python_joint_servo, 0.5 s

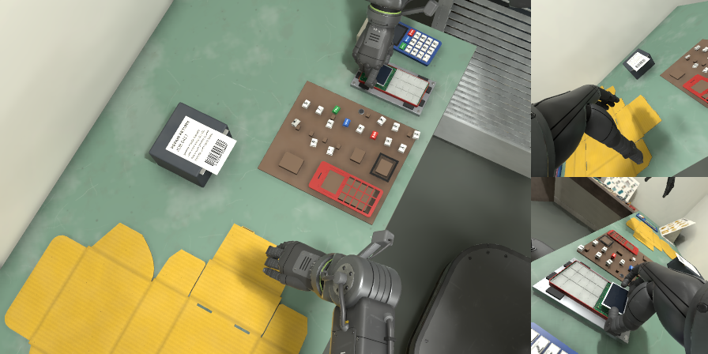R joints 73 43 -87 56 127 -77 -83, 550 -257 830, -15 6 -99, 2 100 6, 25, tips 14 14 91, 14 65 91, 5 37 56, -9 35 50, -18 34 45. L joints 120 55 -115 127 67 -69 78, 484 176 1011, 0 0 -100, -100 0 0, 81, tips 13 10 103, 18 -89 104, 3 -90 105, -11 -90 102, -24 -88 86. Torso joints 681. Camera 378 309 2010, 22 -22 -95, -88 -47 -9
right.servo_j([1.277, 0.757, -1.519, 0.981, 2.212, -1.342, -1.452])
right.gripper.move(0.025)
right.move_thumb(0.014, 0.014, 0.091)
right.move_index(0.014, 0.065, 0.091)
right.move_middle(0.005, 0.037, 0.056)
right.move_ring(-0.009, 0.035, 0.050)
right.move_little(-0.018, 0.034, 0.045)
left.servo_j([2.097, 0.952, -1.999, 2.218, 1.177, -1.206, 1.357])
left.gripper.move(0.081)
left.move_thumb(0.013, 0.010, 0.103)
left.move_index(0.018, -0.089, 0.104)
left.move_middle(0.003, -0.090, 0.105)
left.move_ring(-0.011, -0.090, 0.102)
left.move_little(-0.024, -0.088, 0.086)
torso.move(0.681)

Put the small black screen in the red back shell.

right.servo_j([1.261, 0.745, -1.516, 0.954, 2.207, -1.341, -1.473])
right.gripper.move(0.010)
right.move_thumb(0.013, 0.017, 0.090)
right.move_index(0.014, 0.060, 0.090)
right.move_middle(0.005, 0.038, 0.056)
